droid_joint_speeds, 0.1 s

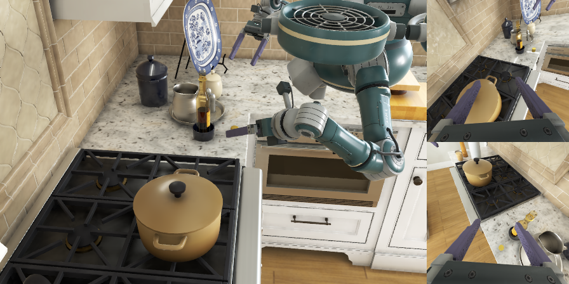R joints 13 66 2 122 -82 73 -24, 339 -192 1246, 38 62 -68, 84 -53 -2, 80. L joints -15 51 50 113 -76 89 -56, 307 315 1267, 58 -61 -55, -80 -56 -21, 80. Torso joints 780. Camera 294 1213 1834, 9 -83 -55, -99 -11 0

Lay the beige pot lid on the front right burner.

[0.04, 0.02, -0.03, -0.01, 0.02, -0.01, 0.01, 0.00, -0.02, 0.04, 0.02, 0.00, 0.03, -0.02, 0.02, 0.00, -0.088]
